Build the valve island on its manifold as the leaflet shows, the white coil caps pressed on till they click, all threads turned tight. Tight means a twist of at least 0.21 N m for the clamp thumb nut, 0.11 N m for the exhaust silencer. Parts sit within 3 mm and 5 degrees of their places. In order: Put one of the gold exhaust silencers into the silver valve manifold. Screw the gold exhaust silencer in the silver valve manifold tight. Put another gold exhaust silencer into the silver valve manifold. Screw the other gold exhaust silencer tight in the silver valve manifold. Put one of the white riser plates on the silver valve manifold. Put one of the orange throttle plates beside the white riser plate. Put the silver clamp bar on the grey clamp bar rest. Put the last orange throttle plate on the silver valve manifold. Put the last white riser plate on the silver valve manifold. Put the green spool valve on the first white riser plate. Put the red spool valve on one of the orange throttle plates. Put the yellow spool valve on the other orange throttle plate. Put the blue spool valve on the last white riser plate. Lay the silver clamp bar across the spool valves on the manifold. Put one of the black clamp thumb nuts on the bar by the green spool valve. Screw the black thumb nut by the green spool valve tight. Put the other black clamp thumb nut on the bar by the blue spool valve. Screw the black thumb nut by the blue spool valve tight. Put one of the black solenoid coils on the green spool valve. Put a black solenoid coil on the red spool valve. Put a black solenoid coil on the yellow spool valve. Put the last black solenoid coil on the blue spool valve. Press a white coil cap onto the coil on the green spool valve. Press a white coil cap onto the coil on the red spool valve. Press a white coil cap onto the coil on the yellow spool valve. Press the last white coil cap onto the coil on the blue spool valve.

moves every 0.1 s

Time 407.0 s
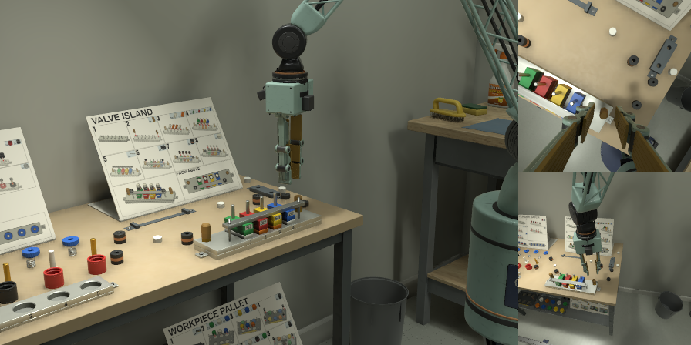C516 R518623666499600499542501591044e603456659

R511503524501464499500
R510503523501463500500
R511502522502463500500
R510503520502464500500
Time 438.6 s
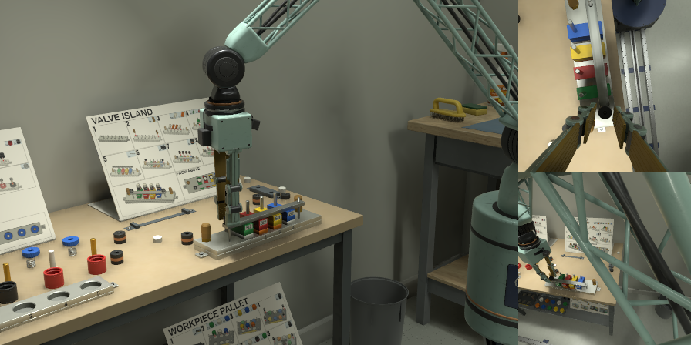C516 R480631612500600501542500409037e573476631

R501500500500486500500
R500500500500470500500
R500500500500460500500
R500500500500458500500
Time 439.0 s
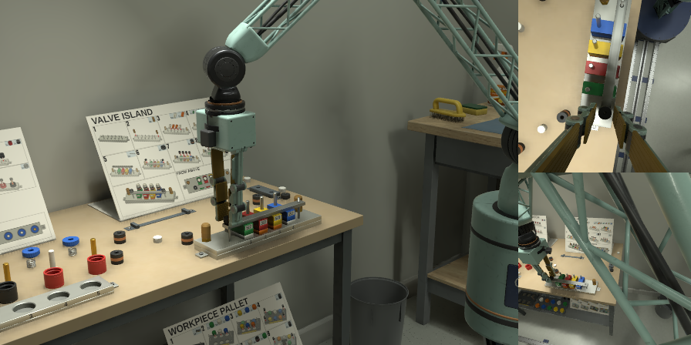C516 R480631612500600501572500431037e573476631

R500500500500459500500
R500500500500459499500
R500500500500458499500
R500500500500458500500
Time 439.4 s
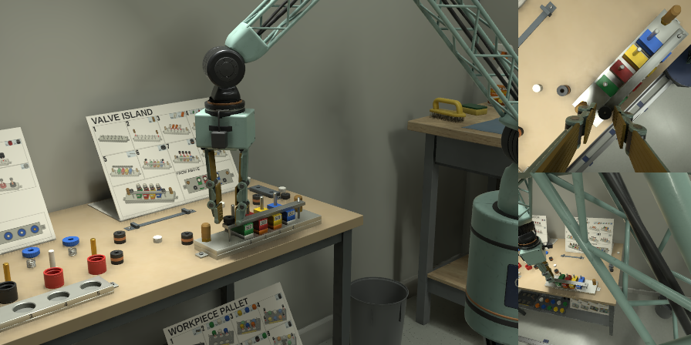C516 R480631612500600501599500485037e573476631

R500500500500458500500
R500500500500458500500
R500500500500459500500
R500500500500459500500
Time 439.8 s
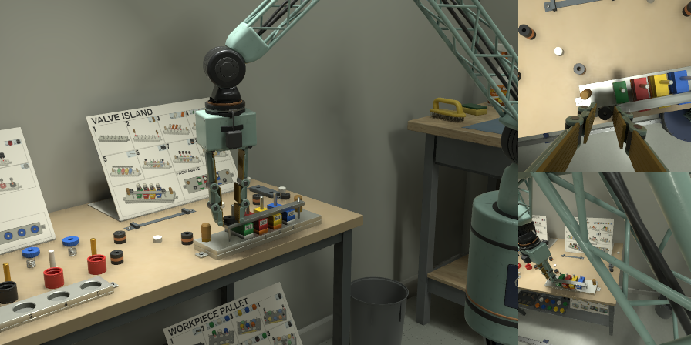C516 R480631612500600501592500539037e573476631

R500500500500459499500
R500501500500458499500
R500500500500459500500
R500500500500472500500
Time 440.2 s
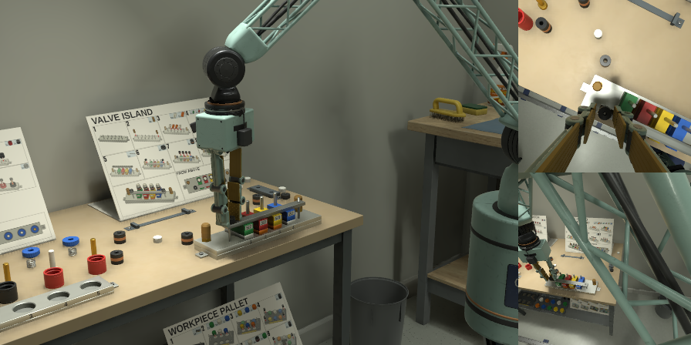C516 R480631612500600500553499585037e573476631

hold
hold
hold
R500499500500500500463
